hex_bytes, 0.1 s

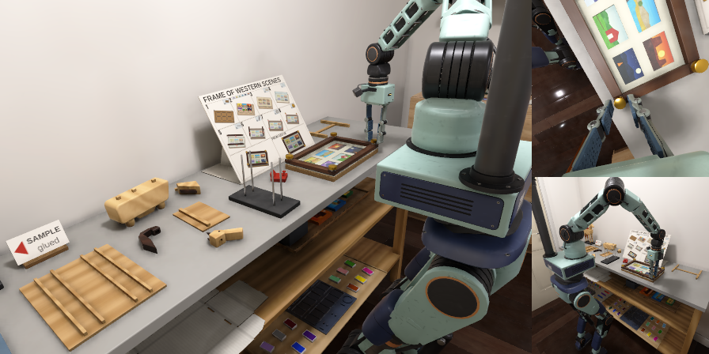R 361 413 1208, 0 100 0, -61 0 79, 34. Base. Camera 477, -3 41 91, 100 6 0

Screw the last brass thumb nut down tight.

7FA80B8018037FC5B5C19800800800
